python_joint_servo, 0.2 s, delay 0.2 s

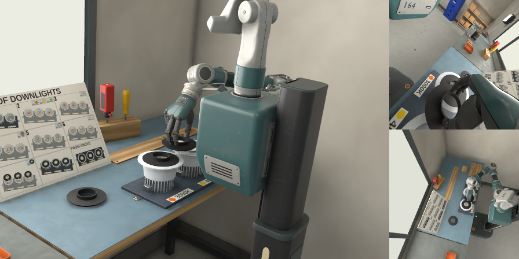R joints 75 73 -67 133 113 -68 -35, 338 -125 151, 0 0 -100, -3 100 0, 52, tips 14 11 124, 24 77 125, 6 78 125, -10 43 56, -22 42 51. Torso joints 641. Base. Camera -474 968 664, 54 -78 -33, -80 -59 9
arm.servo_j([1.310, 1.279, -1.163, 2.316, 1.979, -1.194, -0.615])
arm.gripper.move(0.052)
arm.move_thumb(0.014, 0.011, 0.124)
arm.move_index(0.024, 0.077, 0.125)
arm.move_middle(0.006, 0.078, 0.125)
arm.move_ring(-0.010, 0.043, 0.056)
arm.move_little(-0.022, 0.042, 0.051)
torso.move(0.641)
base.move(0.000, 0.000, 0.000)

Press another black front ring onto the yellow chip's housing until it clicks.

arm.servo_j([1.229, 1.468, -1.141, 2.196, 2.099, -1.261, -0.938])
arm.gripper.move(0.037)
arm.move_thumb(0.015, 0.027, 0.122)
arm.move_index(0.024, 0.069, 0.124)
arm.move_middle(0.006, 0.071, 0.123)
arm.move_ring(-0.010, 0.044, 0.056)
arm.move_little(-0.021, 0.042, 0.050)
